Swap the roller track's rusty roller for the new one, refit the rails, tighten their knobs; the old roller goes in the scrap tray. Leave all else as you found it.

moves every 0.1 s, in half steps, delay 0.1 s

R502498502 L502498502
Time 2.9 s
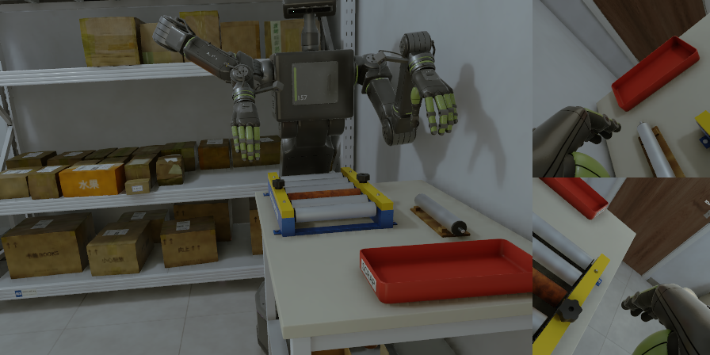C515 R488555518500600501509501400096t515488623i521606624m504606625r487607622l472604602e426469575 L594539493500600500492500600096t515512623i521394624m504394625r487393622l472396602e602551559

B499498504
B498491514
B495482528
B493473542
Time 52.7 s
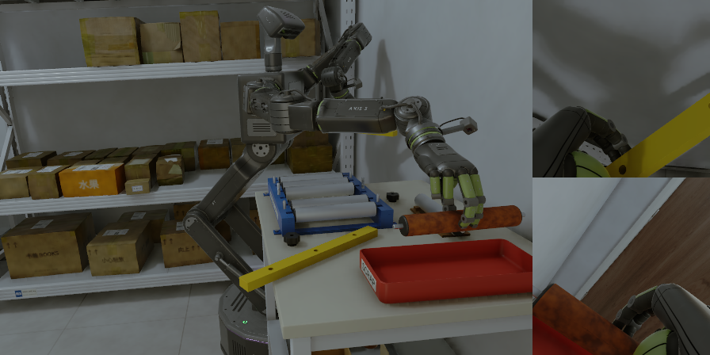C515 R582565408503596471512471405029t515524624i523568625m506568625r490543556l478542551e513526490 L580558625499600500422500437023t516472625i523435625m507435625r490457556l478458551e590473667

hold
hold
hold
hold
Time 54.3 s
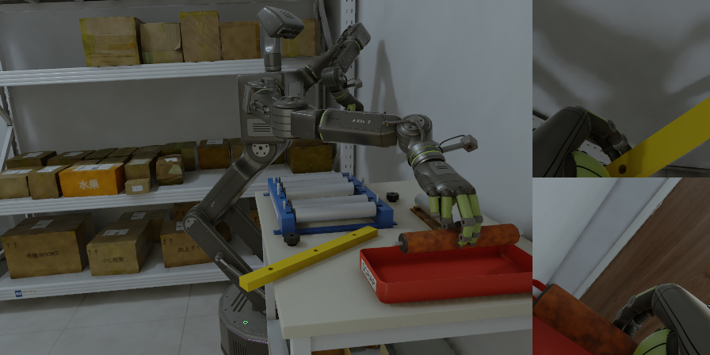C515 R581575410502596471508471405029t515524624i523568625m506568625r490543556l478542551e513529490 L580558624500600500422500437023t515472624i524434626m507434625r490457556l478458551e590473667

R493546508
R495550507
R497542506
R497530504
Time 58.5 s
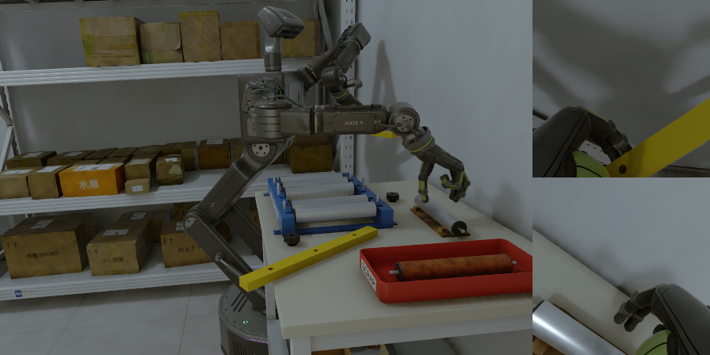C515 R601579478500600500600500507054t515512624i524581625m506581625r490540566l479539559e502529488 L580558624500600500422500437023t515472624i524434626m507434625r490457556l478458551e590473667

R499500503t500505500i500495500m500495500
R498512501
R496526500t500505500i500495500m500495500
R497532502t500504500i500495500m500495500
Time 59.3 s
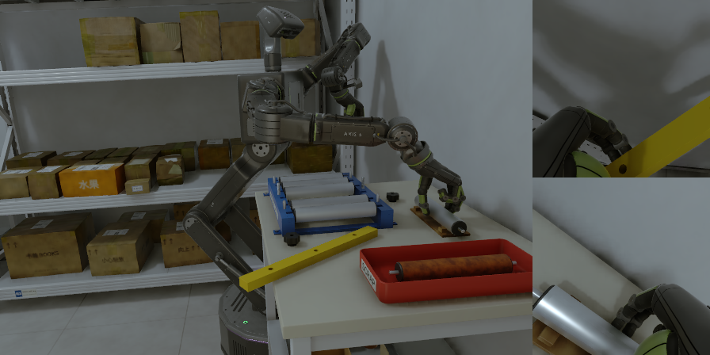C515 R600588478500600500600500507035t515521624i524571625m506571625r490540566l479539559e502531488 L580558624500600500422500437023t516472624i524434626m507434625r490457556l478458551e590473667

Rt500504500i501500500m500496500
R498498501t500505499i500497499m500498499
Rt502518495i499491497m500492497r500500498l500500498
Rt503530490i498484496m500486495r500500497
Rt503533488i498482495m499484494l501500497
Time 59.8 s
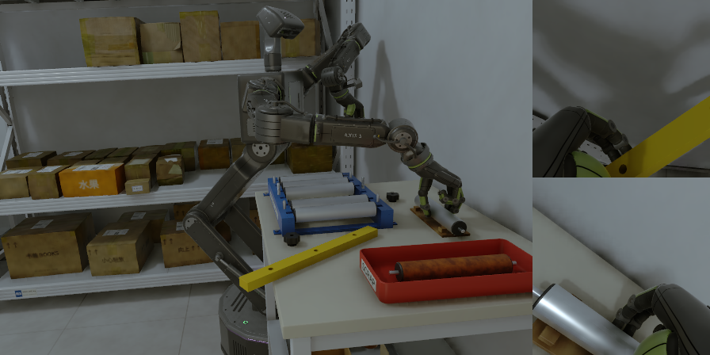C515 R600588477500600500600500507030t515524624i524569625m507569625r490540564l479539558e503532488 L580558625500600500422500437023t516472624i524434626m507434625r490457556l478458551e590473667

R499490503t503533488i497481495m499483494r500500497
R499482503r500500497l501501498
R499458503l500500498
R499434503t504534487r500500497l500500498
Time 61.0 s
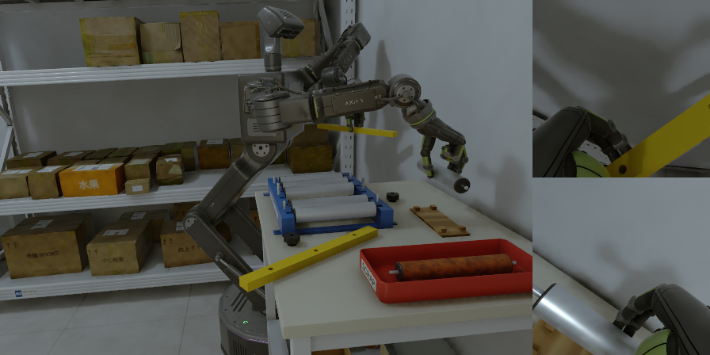C515 R600564477500600500600500507029t515524624i523569625m506569625r490542557l478541551e503524488 L580558624500600500422500437023t516472624i524434626m506434625r490457556l478458551e590473667

B500500499
B499499493
B497498481
B495497467
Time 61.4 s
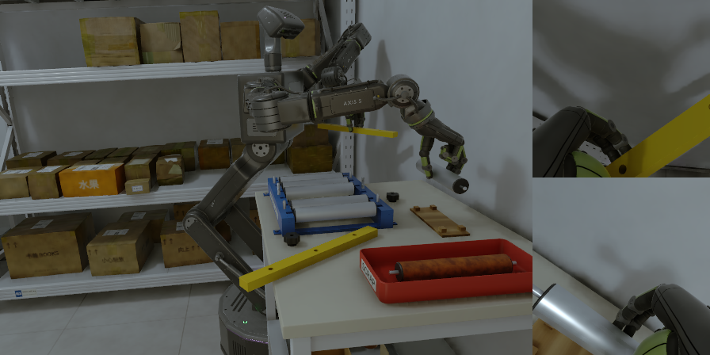C515 R596564475500600500600500505029t515524624i523569625m506569625r490542556l478541551e499524487 L580558623499600500421499439023t516472624i524434626m506434625r490457556l478458551e591473664

B493497454
B491496443
B489495435
B488494429
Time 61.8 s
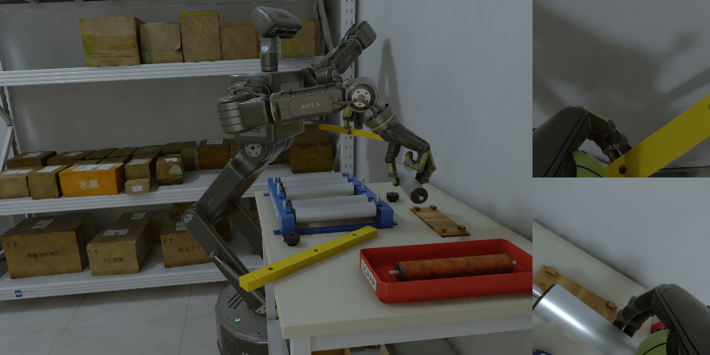C515 R567564461500600500599500488029t515524624i523569625m506569625r490542556l478541551e472524489 L574558609500600500412500453023t516472624i524434626m506434625r490457556l478458551e592473648

B488494427
B488495426
Lt501480493 B489495428
B490495431
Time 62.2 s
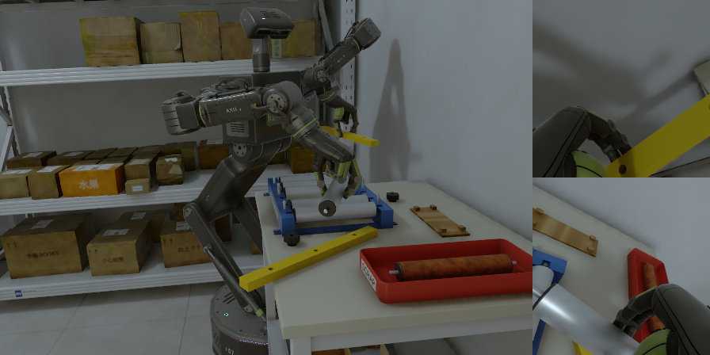C515 R523564449500600500594500467029t515524624i523569625m506569625r490542556l478541551e438524498 L564558593500600500404500473023t516472624i524434626m506434625r490457556l478458551e590473627

B491495440
B492496449
B493497460
B495498473
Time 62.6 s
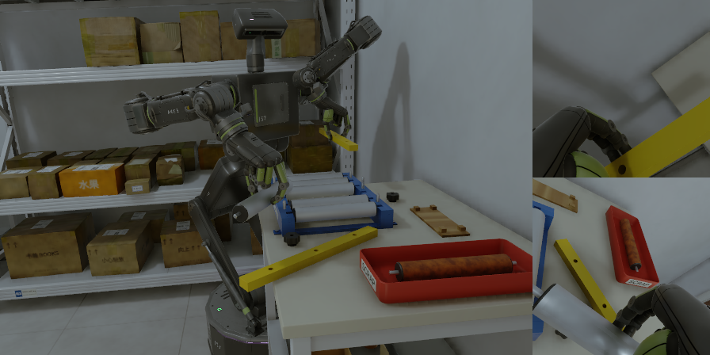C515 R492564447500600500588500452029t515524624i523569625m506569625r490542556l478541551e416524509 L554558582500600500401500489023t515472624i524435625m506434625r490457556l478458551e586473612

B498499488
hold
R504496502
hold
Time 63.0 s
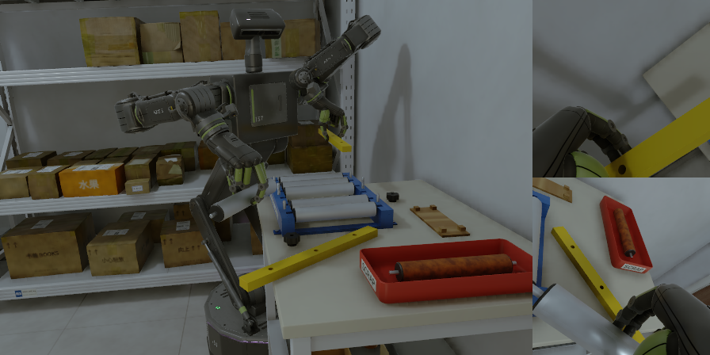C515 R488564448500600500587500450029t515524624i523569625m506569625r490542556l478541551e413524511 L553558581500600500400500491023t515472624i524435625m506434625r490457556l478458551e586473611

hold
hold
hold
hold
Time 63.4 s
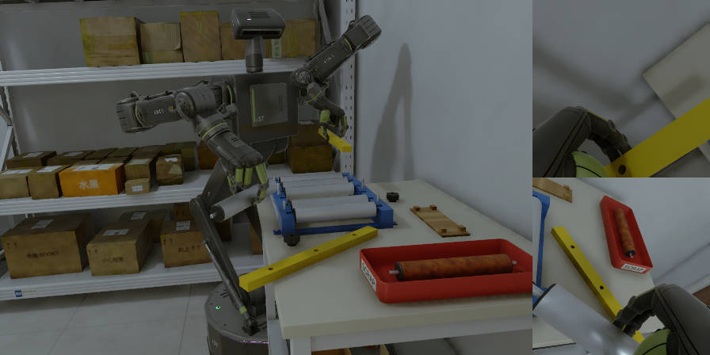C515 R488564448500600500587500450029t515524624i523569625m506569625r490542556l478541551e413524511 L553558581500600500400500491023t515472624i524435625m506434625r490457556l478458551e585473610

hold
R521496529498510499500
R544494556496522498500
R561494575496532498500
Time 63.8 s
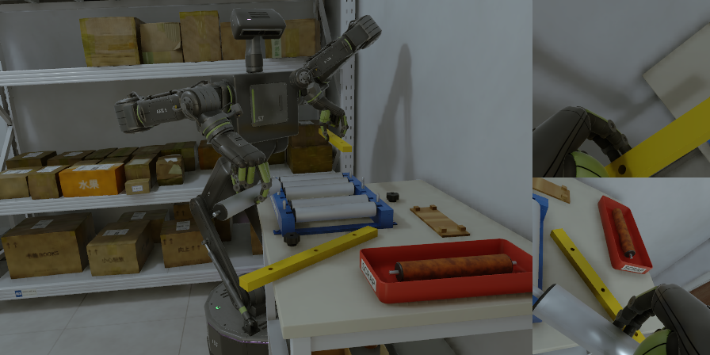C515 R492564453500600499583499444029t515524624i523569625m506569625r490542556l478541551e411524511 L553558581500600500400500491023t515472624i524435625m506434625r490457556l478458551e585473610

R570494584497536496500
R573496586497538496500
R575498587497538496500
R573496586497538496500e557498475
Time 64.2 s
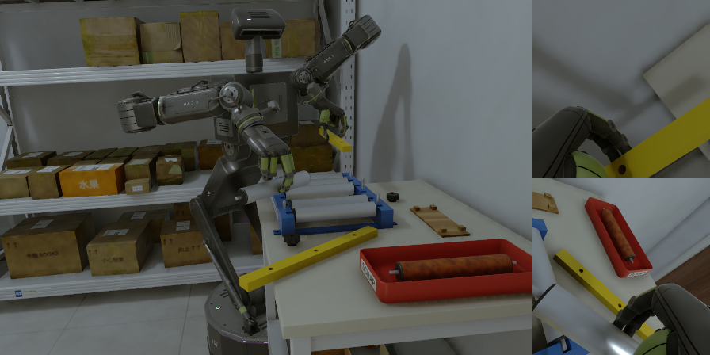C515 R507564471501600496564496423029t515524624i523569625m506569625r490542556l478541551e416525509 L553558581500600500400500491023t515472624i524435625m506434625r490457556l478458551e585473610

R572496588497538496500e574500472
R572496588497538496500e590500472
R572498588497538496500
R571496585497538496500
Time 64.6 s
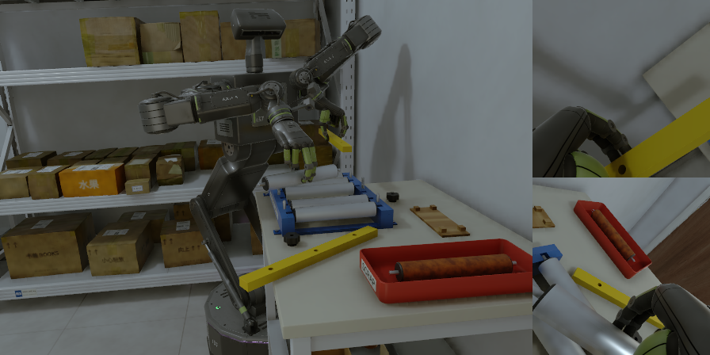C515 R522564489502600493540493408029t515524624i523569625m506569625r490542556l478541551e435525503 L553558581500600500400500491023t515472624i524435625m506434625r490457556l478458551e585474611

R570500584497538496500
R554518565498532499500
R536532545498524499500
R517546524498516499500e539524506
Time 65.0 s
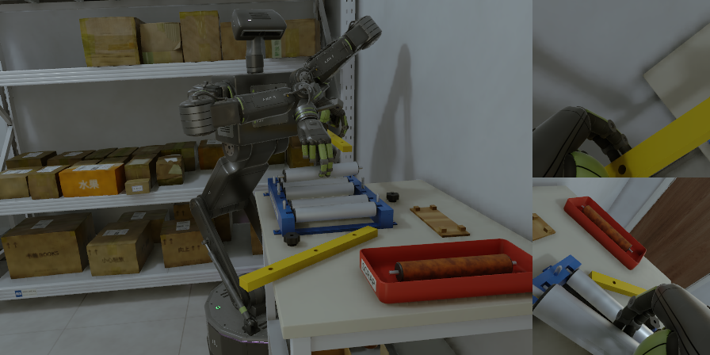C515 R534568503501600490517490402029t515524624i523569625m506569625r490542556l478541551e458528503 L554558581500600500400500491023t515472624i524435625m506434625r490457556l478458551e585473611

R503550508500510500500e517524506
R499530502500506500500e505516503
Re502506501
hold
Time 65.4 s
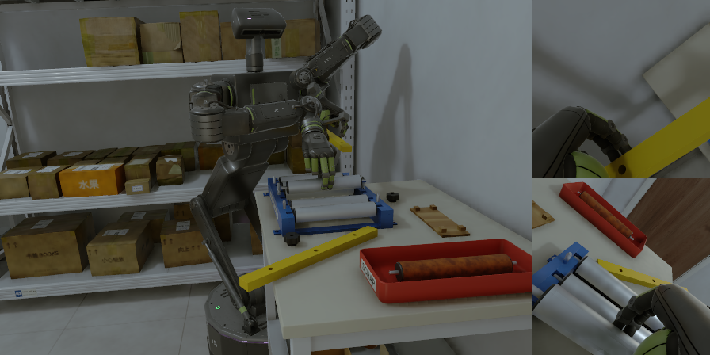C515 R535575504501599490512490401029t515524624i523569625m506569625r490542556l478541551e461532504 L553558581500600500400500491023t515472624i524435625m506434625r490457556l478458551e585473610

R499494502
hold
hold
R498496499 Lt503480494
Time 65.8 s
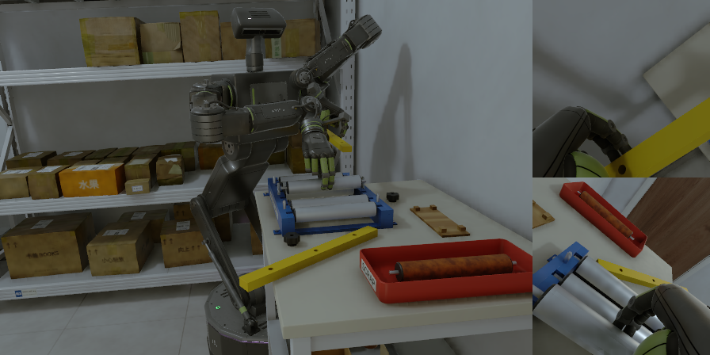C515 R535575504501599490512490401029t515524624i523569625m506569625r490542556l478541551e461532504 L553558581500600500400500491023t515472624i524435625m506434625r490457556l478458551e585473610

hold
hold
R499496502
hold
Rt502533487i499482494r500501499
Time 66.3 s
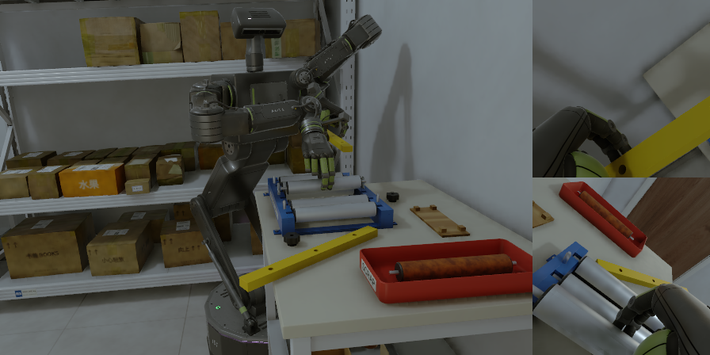C515 R535575503501599490512490401029t515524624i523569625m506569625r490542556l478541551e460532504 L553558581500600500400500491023t515472624i524435625m506434625r490457556l478458551e585473610

R499498502
R501502503499500502500
R501512503498502504500
R501524503
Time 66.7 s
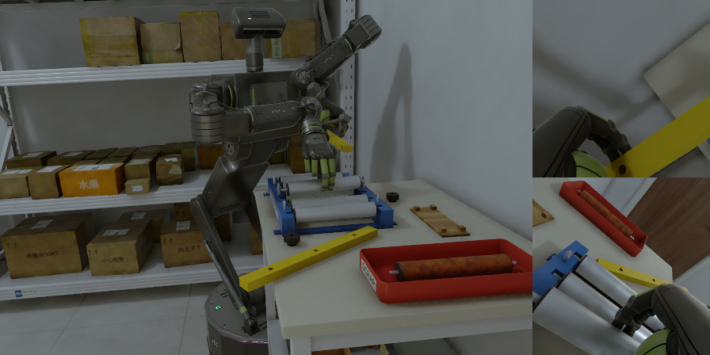C515 R535577503499599489511489401029t513524624i524568625m506569625r490543556l478541551e461532504 L553558581500600500400500491023t515472624i524435625m506434625r490457556l478458551e585473610

R499532502t505534488i498484495m499483493
R498536504
R497526501
R496518503
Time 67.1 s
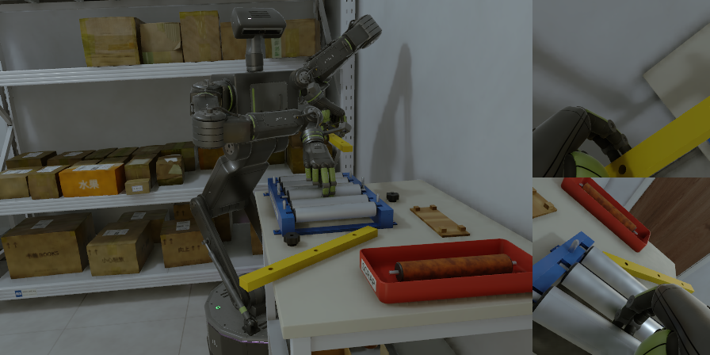C515 R535584504499599489511489401029t515524624i525568625m506568625r490543556l478541551e461536505 L553558581500600500400500491023t515472624i524435625m506434625r490457556l478458551e585473610

hold
hold
Rt503526492i498488497m500489496
Rt501509498i499496499m500496499
R500498500t500499500i500501500m500501500
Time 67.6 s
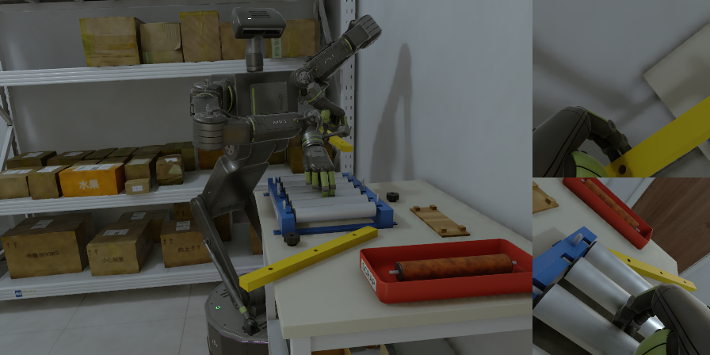C515 R535584504499599489511489401030t515523624i525568625m506568625r490543556l478541551e461536505 L553558581500600500400500491023t515472624i524435625m506434625r490457556l478458551e585473610

R500492500502498501500t500497500i500503500m500503500e497490496
R499464502503492499500t500496500i500505500m500506500e492474494
R499432497503484499500t500492500i500511500m500513500r500498504l500500503 L499496497
R495418479504480500500i499508500m500509500l500499503 L503498472
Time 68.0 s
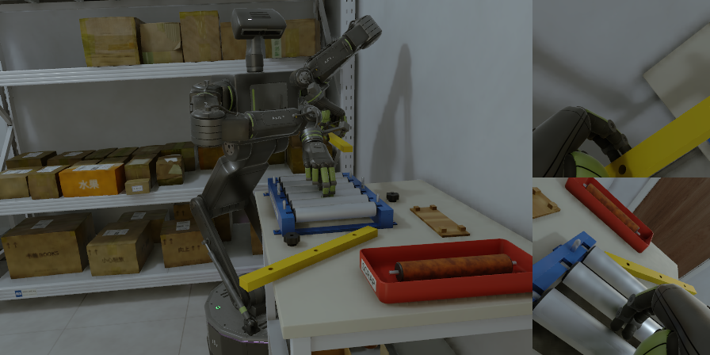C515 R535577503500600490517490402041t515518624i525574625m506574625r490542556l478541551e459532504 L553558581500600500400500491023t515472624i524435625m506434625r490457556l478458551e585473610

R490422457504478500500t500496500m500504500r500498507l501498506 L506504443
R484450425504482500500t500500499l500499504 L509508415
R478482402502488501500t500501500r500500504l500500503 L512508401
R476498392502492501500t500501500r500500502l500500502e451494500 L515508395
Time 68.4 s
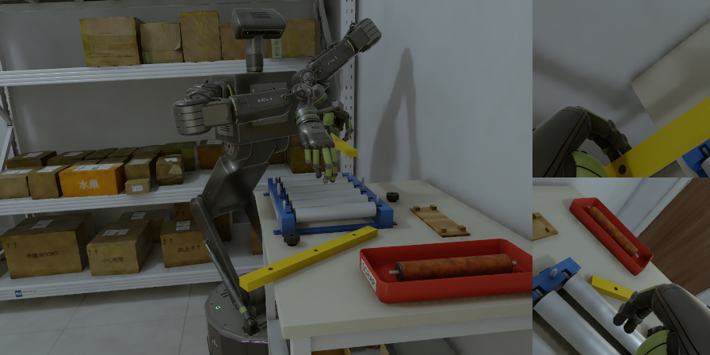C515 R532567488500600494530494405049t515515624i524579625m506578625r490540563l478540557e448526502 L555560564499600501400500491023t515472624i524435625m506434625r490457556l478458551e583477603

R478500393500492500500r500500502e462494501 L514506397
R478498393500492500500r500500502e468496502 L513506399498500499500
R477498394500492500500l500500501 L515508400
R479496395500492500500 L515506398
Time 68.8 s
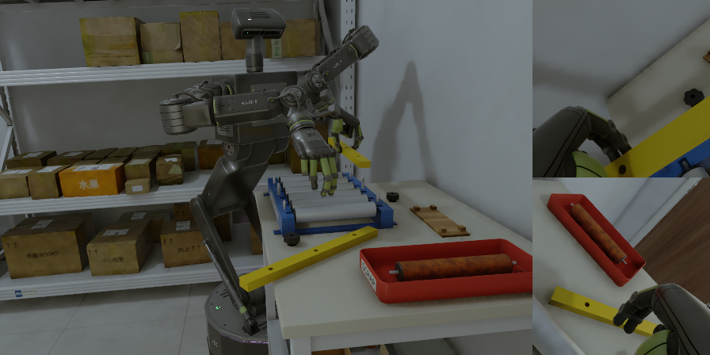C515 R527567464501600495536495407049t515515624i524579625m506578625r490540566l478540558e442525503 L558562541500600501400500491023t515472624i524435626m506434625r490457556l478458551e578484593

R477500394500492500500 L515506398
R478500393500490500500 L514506397e472570448
R479506400500490500500l501499501 L513510403e476588450
R487528424502484501500 L512522432498500499500e479578462
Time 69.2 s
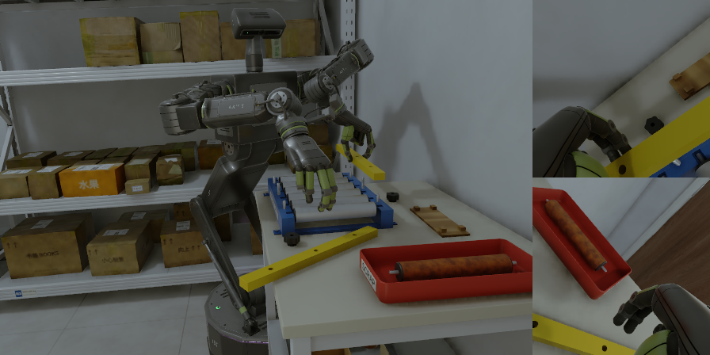C515 R523568441501600497542497409049t515515624i524579625m506578625r490541566l478539559e444525502 L561565519499600501400500491023t515472624i524435625m506434625r490457556l478458551e571498582

R491552451504476502500 L508530462e484560474
R496562480504474502500 L503520486e493536487
R499554497502478501500
R500532504501486503500
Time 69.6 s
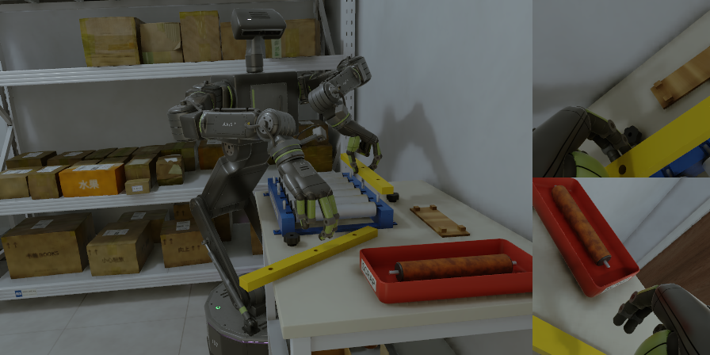C515 R522580434500600500557500418049t515515624i524579625m506578625r490541566l479539560e448531503 L562569513500600501400500491023t515472624i524435625m506434625r490457556l478458551e570506579

hold
hold
hold
hold
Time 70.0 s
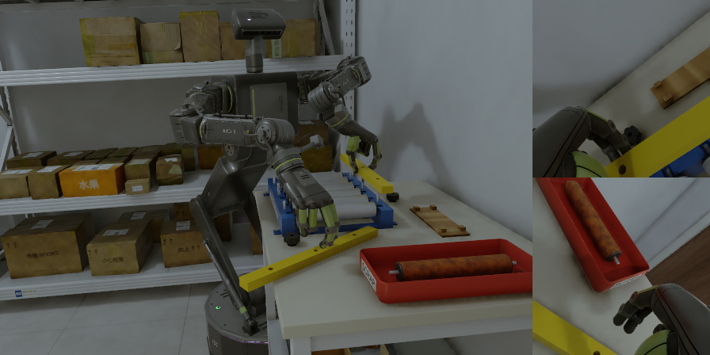C515 R522581434500600500559500419049t515515624i524579625m506578625r490541566l479539560e449531503 L562569513500600500400500491023t515472624i524435625m506434625r490457556l478458551e570506579

R500498504
R502496505
R502496505
R502496505
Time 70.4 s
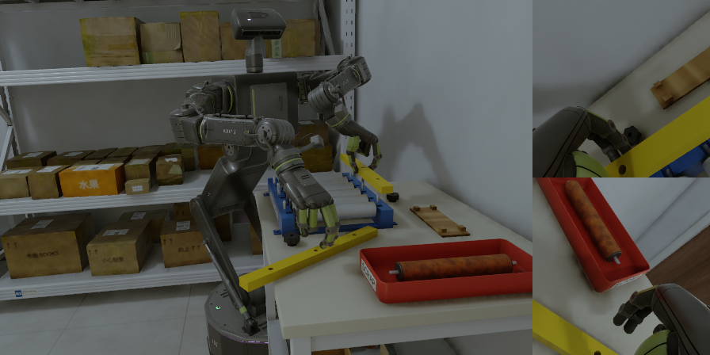C515 R522581434500600500559500419049t515515624i524579625m506578625r490541566l479539560e449531503 L562569513500600500400500491023t515472624i524435625m506434625r490457556l478458551e570506579

hold
hold
R502512510500498500500t500505500i500495500m500496500 L501502503498500499500
R504528515500496500500 L503506504497500496500e502516496
R503534513500496500500m500496500 L503514504e504530496
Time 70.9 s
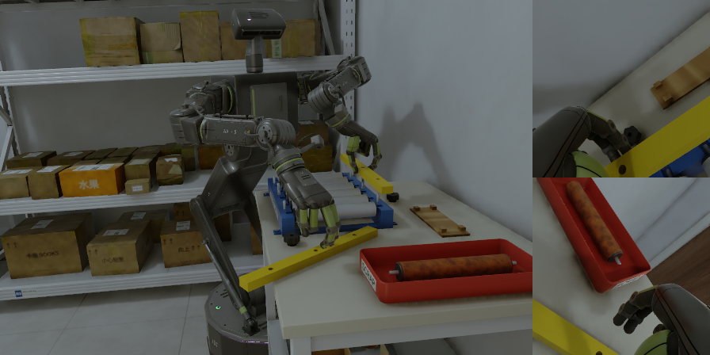C515 R522584435500600500560500420044t515517624i524576625m506576625r490541566l479539560e448533503 L562570513501600500400501491023t515472624i524435625m506434625r490457556l478458551e570507579

R501530507t500504500i500495500m500496500 L501520503e503534495
R500524504t500504500m500496500 L501514503e500526496
R499516502t500504500i500496500m500496500 Le497510496
R499504502498500499500t500504500i500496500m500496500 L500496504
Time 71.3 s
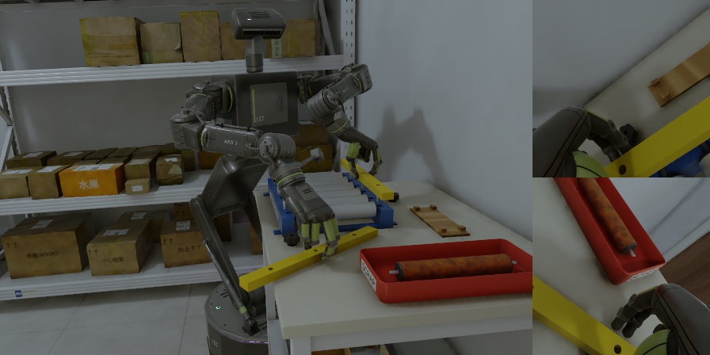C515 R522590436500600500561501421034t515522624i524571625m506571625r490541566l479539560e449535503 L562573513501600499400501491023t515472624i524435625m506434625r490457556l478458551e571512579

R500498504t500504500i500496500m500496500
Rt500504500i500496500m500496500
Rt500504500i500496500m500496500
Rt500499500i500501500m500496500
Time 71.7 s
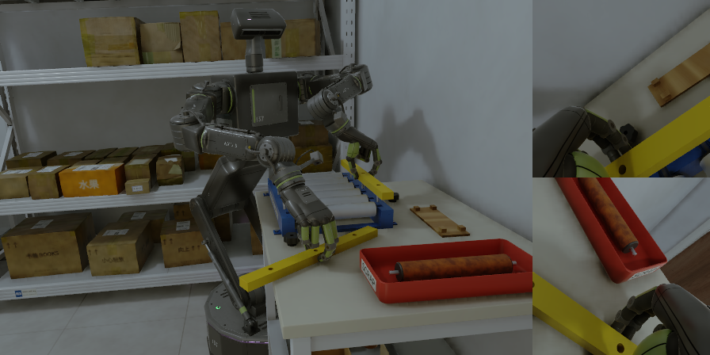C515 R522591436500600500561500421026t515526625i524566625m506567625r490541566l479539560e448536504 L562573513502600499400501491023t515472624i524435625m506434625r490457556l478458551e571512579

R501492503t500505499i500498500m500499500
R500464504t501513496i499495498m500496498r500500498l500501498
R500430504t502521494i499491497m500493497r500500497l501500497
R501400503i499490497m500491496l501500497e498456495
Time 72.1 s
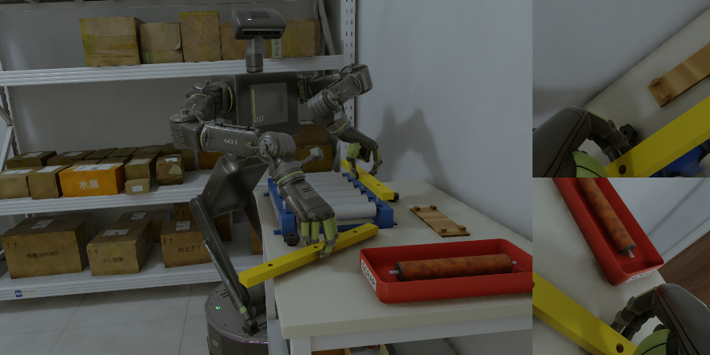C515 R522584436500600500561500421023t515528624i524566625m506566625r490541564l479539558e447533503 L562573513501600499400501491023t515472624i524435625m506434625r490457556l478458551e571512579

R500392509500498500500r500500497l501500497e498452495
R494406530500490500500r500500497e479462496
R488432555500480500500l500500498
R482462576500470500500r500500497l500500498
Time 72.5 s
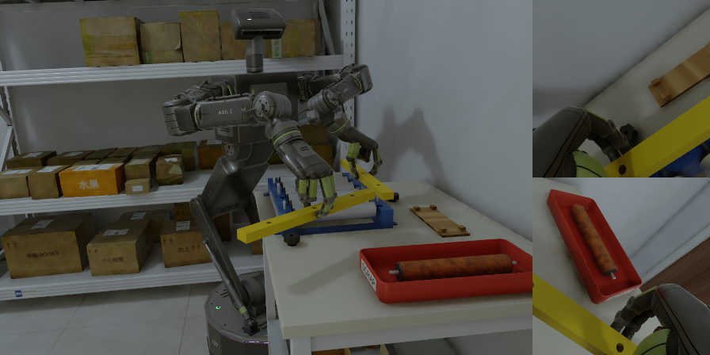C515 R521565441500600499567500426023t515528624i524566625m507566625r490540561l479539555e441525503 L562573513501600499400501491023t515472624i524435625m506434625r490457556l478458551e571511579

R479486590502464501500
R478498597502462501500r500501497l500501498
R477500598502460501500
R479498599501460498500
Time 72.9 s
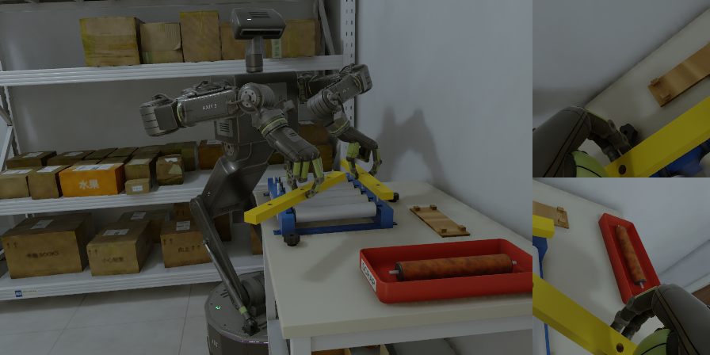C515 R516564461500600499585500447023t515528624i524566625m507566625r491541558l479540553e427526505 L562573513501600499400501491023t515472624i524435625m506434625r490457556l478458551e571512579

R479498599503460499500r499501498l500501499e446500518
R477498598502462501500e453494517
R478498597500462500500
R480500597500460500500r500502499l500501499
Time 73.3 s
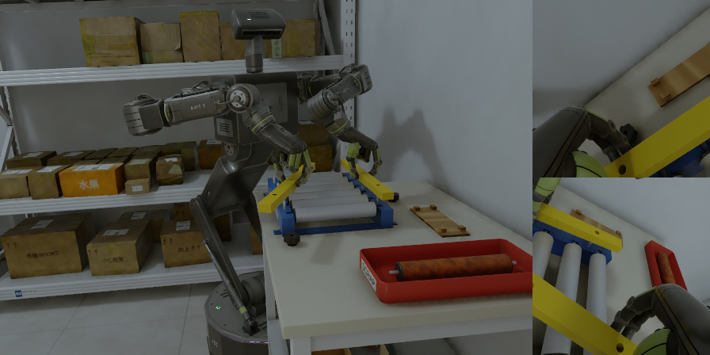C515 R511564481500600499596500473023t515528624i524566625m507566625r490542556l478541552e416525509 L562573513501600499400501491023t515472624i524435625m506434625r490457556l478458551e571512579

R479498599502460501500
R477500598502460501500
R480500593502462501500 Lt501480494i498513496m500507498
R485512573502472501500
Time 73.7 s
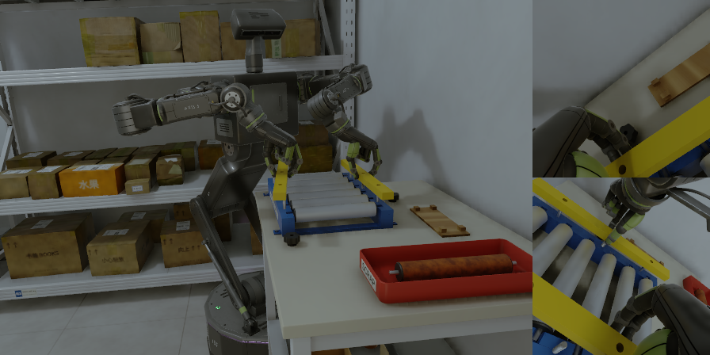C515 R506564502500600499600500502023t515528624i524566625m507566625r490543556l478542551e408526513 L562573513501600499400501491023t515472624i524435625m506434625r490457556l478458551e571512579

R489524548502482501500
R495518524503490499500
R500506509
R501498503500500500500
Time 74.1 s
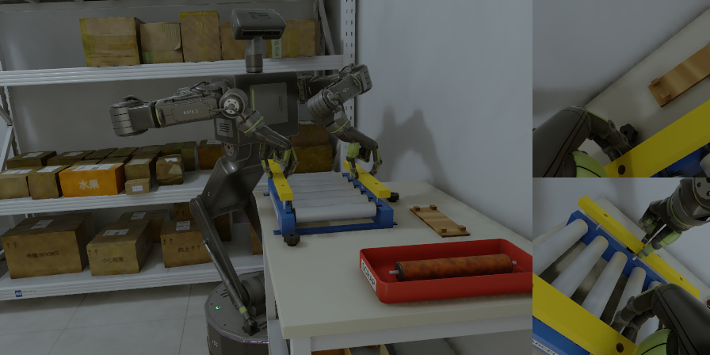C515 R504568508500600500599500511023t515528624i524566625m507566625r490543556l478542551e407527514 L562573513501600499400501491023t514472624i524435625m507434625r490457556l478458551e571512579

hold
Lt504481494m499508497
hold
R501496503
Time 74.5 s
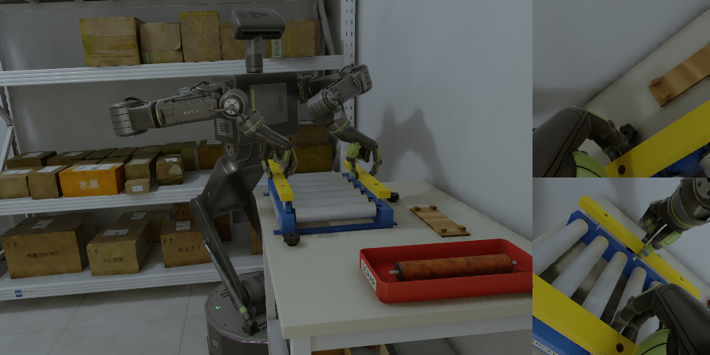C515 R504568508500600500599500511023t515528624i524566625m507566625r490543556l478542551e407527514 L562573513501600499400501491023t515472624i523435625m506434625r490457556l478458551e571512579

hold
hold
R501500507501500498500 L501496503502498501500
R501506512500500496500 L501500503e493514492
R499514511 L500512504503500499500e499528497
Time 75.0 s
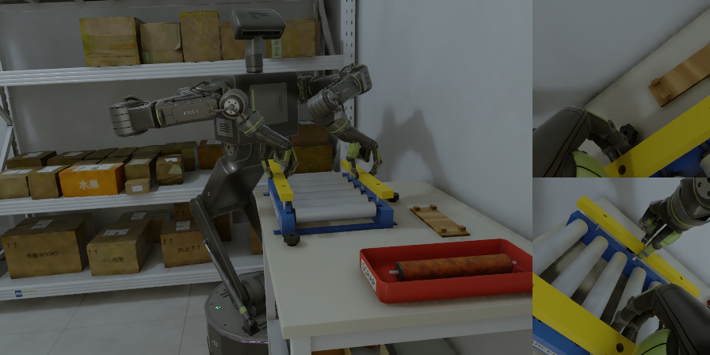C515 R505569508501600501599499511023t515528624i524566625m507566625r490543556l478542551e406527515 L563573513501600500400501490023t515472624i523435625m506434625r490457556l478458551e571513578

R499518506501500498500 L500522504e501538498
R500512504 L501526503e499538497
L501524503
L500512504
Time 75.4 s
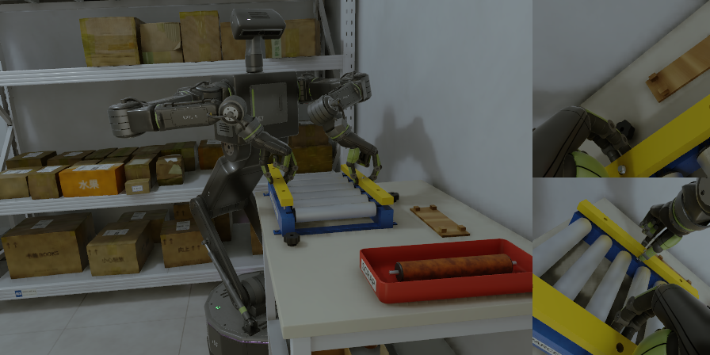C515 R504572509502600501599498511023t515528624i524566625m507566625r490543556l478542551e405528515 L562579513502600501400502491023t515472624i523435625m506434625r490457556l478458551e571520578

hold
hold
hold
R499498502 L501496503t501490498i499506498m500504499
R500500500501500498500 Lt501500500i500501500m500501500
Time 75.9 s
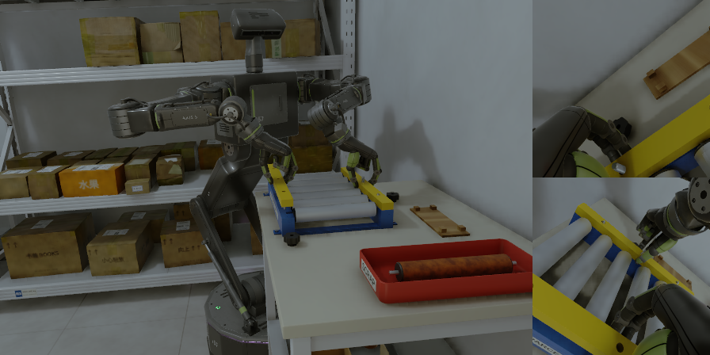C515 R504572509502600501599498511023t515528624i524566625m507566625r490543556l478542551e405527515 L562580513502600501400502491023t515472624i523435625m506434625r490457556l478458551e571520578

R500512500 Lt500502500i500498500m500498500
R501522503 L501490503t500504500i500496500m500496500
R501526503 L501468503500510500500t500509500i500489500m500489500r500501502l500501501
R501524503 L504446504499520502500t500516500i500483500m500484500r500500504l501503503
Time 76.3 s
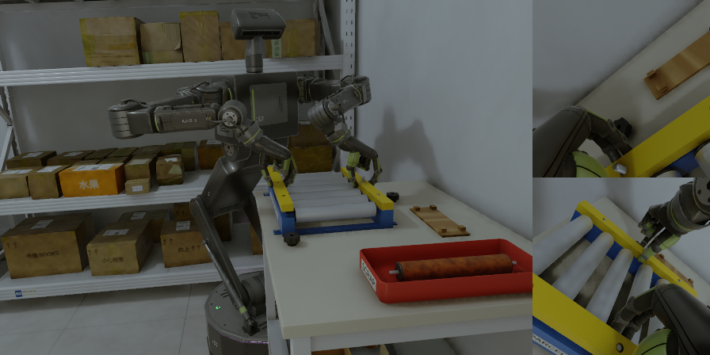C515 R504576509503600502599497511023t515528624i524566625m507566625r490543556l478542551e405529515 L562578513502600501400502492030t515476624i523432626m506431625r490457556l478458551e572519578

R501514503 L530446511499526502500t500513500i500487500r500501504l500501504
R500502504 L560458514499528502500t500507500r500503504l500501503
L583478517500528500500m500498500r500502504l501501506
L590500521500526500500r500501504
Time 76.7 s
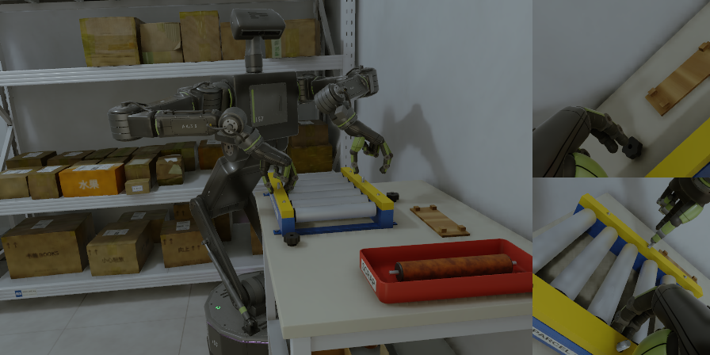C515 R504579509503600502599497511023t515528624i524566625m507566625r490543556l478542551e405529516 L571568515501600500401501511058t515490625i523417626m506416625r490459561l478460555e584513587

L572526516500528500500r500499503e554508548
Rt503519494m499490496 L544548511499530502500r500500502e538514535
L520556505499528502500r500500502e526522524
L504548504500520500500
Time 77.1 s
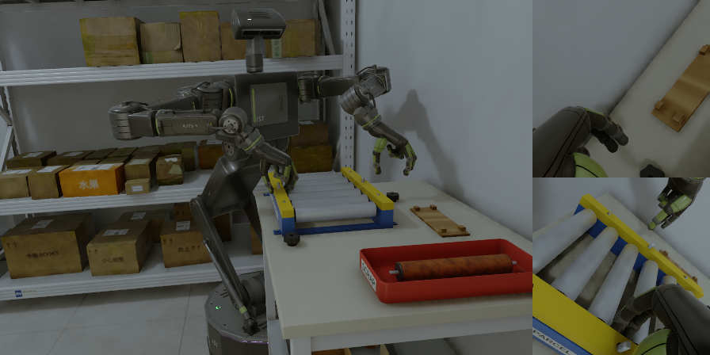C515 R504579509503600502599497511023t516528624i524566625m506566625r490543556l478542551e405529516 L585576517500600500405500532058t515490625i523417626m506416625r490459565l479461559e594516595

L498528504498510499500
L501508503498504499500
L501498503
hold
